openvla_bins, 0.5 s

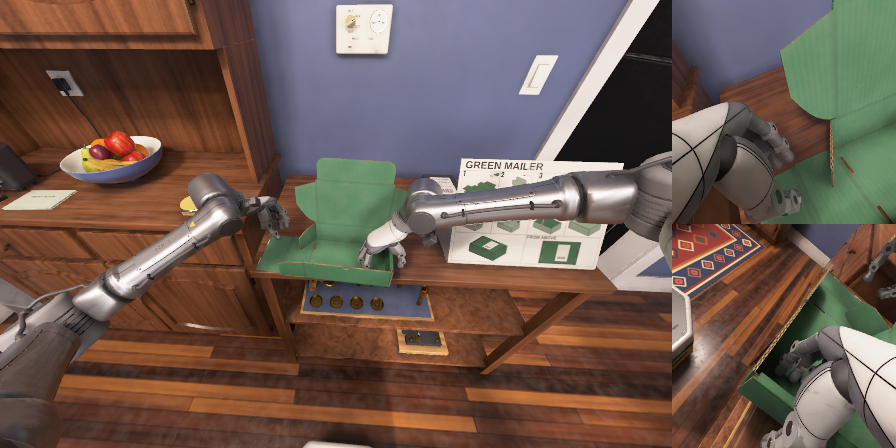R 137 120 665, 23 74 64, -97 13 20, 67, tips 12 8 134, 29 89 136, 7 93 136, -12 94 131. L -165 17 705, 36 75 56, -18 64 -74, 32, tips 15 -27 134, 25 -75 136, 7 -75 135, -12 -75 131. Base. Camera 1364, 0 -74 -67

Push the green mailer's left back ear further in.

128 128 128 128 128 128 171 128 128 128 125 131 127 128 129 128 128 128 128 129 121 161 107 87 176 78 128 128 128 128 128 128 128 128 128 128 128 128 128 128 128
